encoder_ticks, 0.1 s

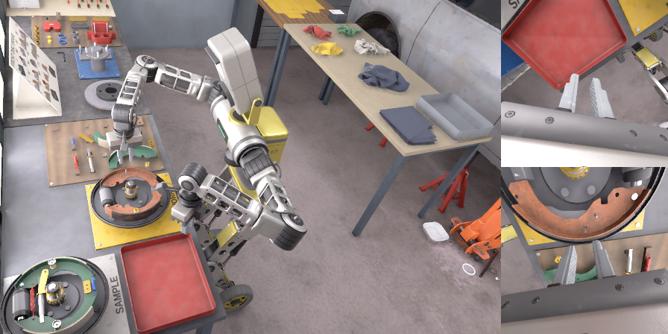R joints 104 25 -96 94 -77 89 -26, 442 -69 143, -1 0 -100, 100 9 -1, 26. L joints 147 76 -121 117 -68 106 -9, 329 343 234, 0 0 -100, -76 -65 0, 19. Torso joints 364. Base. Camera 572 998 1165, -38 -62 -68, -91 36 18
3227,2332,953,3123,1168,3060,1747,26,3715,2911,667,3380,1276,3251,1950,19,364,0,0,2048

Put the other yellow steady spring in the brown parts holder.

3234,2225,971,3050,1180,3067,1795,26,3715,2911,667,3380,1276,3251,1949,19,364,0,0,2048
